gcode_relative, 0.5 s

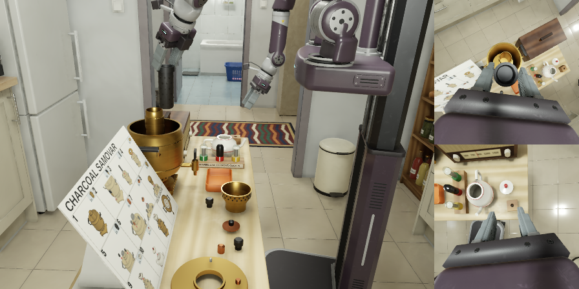R 343 -258 185, 47 17 -87, 35 -94 0, 46. L 511 236 427, 47 -23 -85, -44 -90 0, 52. Base. Camera 122 1208 608, 21 -90 -38, -97 -24 2

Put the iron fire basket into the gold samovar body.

T1 G91 G1 X0.1 Y-0.5 Z-0.1
T2 G91 G1 X7.4 Y-6.0 Z-5.1 A-0.2 B0.2 C-1.3 S41.8
